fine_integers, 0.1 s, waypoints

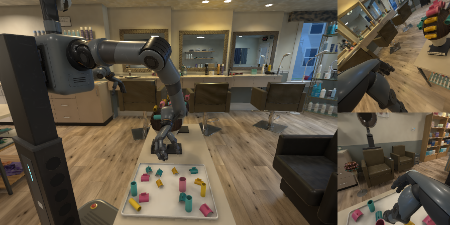R 155 -547 181, -23 -60 -76, -96 28 7, 60, tips 17 9 123, 27 85 125, 6 85 124, -13 40 67. L 506 128 332, 0 0 -100, -100 0 0, 96, tips 17 13 122, 29 -106 123, 6 -107 125, -18 -107 121. Base. Camera -381 -857 568, 82 49 -30, 51 -86 -1
15523,-54661,18117,15282,-19809,4774,5972,1677,857,12328,2702,8486,12500,560,8471,12436,-1309,4003,6655,50602,12821,33233,22216,-22212,-2,9600,1686,1264,12196,2906,-10597,12349,560,-10689,12459,-1799,-10703,12099,0,0,0

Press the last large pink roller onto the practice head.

14975,-56965,14924,16093,-17608,6884,6039,1686,815,12328,2675,8446,12484,560,8516,12438,-1312,4003,6679,50669,12791,33195,22215,-22218,3,9600,1683,1260,12197,2905,-10594,12350,560,-10686,12460,-1800,-10704,12098,-5,0,-6
